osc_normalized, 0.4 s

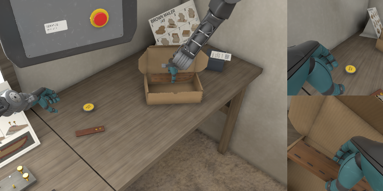R 231 -507 131, 11 -4 -99, 92 -37 12, 46, tips 14 15 125, 21 76 125, 4 76 125, -12 77 121. L 235 59 163, -6 -57 -82, -93 34 -16, 44, tips 15 -17 124, 21 -77 126, 4 -76 126, -12 -76 121. Base. Camera -716 141 966, 68 -35 -65, -45 -89 1

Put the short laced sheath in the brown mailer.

[0.025, -0.041, -0.016, 0.000, 0.000, 0.000, 0.34, 0.000, 0.000, 0.000, 0.000, 0.000, 0.000, 0.000, 0.000, 0.000, 0.000, 0.000, 0.000, 0.000, 0.000, 0.000, 0.000, 0.000, 0.000, 0.09, 0.000, 0.000, 0.000, 0.000, 0.000, 0.000, 0.000, 0.000, 0.000, 0.000, 0.000, 0.000, 0.000, 0.000, 0.000]
